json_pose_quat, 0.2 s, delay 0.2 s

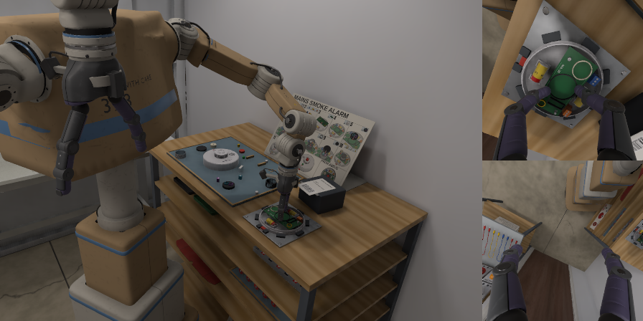R 291 -288 464, 0 0 -100, 0 100 0, 126, tips 0 -74 146, 0 74 147. L 382 316 39, 0 0 -100, -16 99 0, 38, tips 0 27 146, 0 -27 146. Base. Camera 657 -624 707, -37 81 -45, 90 44 5
{"right": {"position": [0.291, -0.288, 0.464], "rotation": [0.001, -0.001, -1.000, -0.001], "gripper": 0.126, "thumb": [0.000, -0.074, 0.146], "index": [0.000, 0.074, 0.147]}, "left": {"position": [0.382, 0.316, 0.039], "rotation": [0.001, -0.079, 0.997, 0.000], "gripper": 0.038, "thumb": [0.000, 0.027, 0.146], "index": [0.000, -0.027, 0.146]}, "base": [0.000, 0.000, 0.000]}

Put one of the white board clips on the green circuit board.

{"left": {"position": [0.381, 0.318, 0.046], "rotation": [0.000, -0.081, 0.997, 0.000], "gripper": 0.044, "thumb": [0.000, 0.031, 0.146], "index": [0.000, -0.030, 0.146]}}
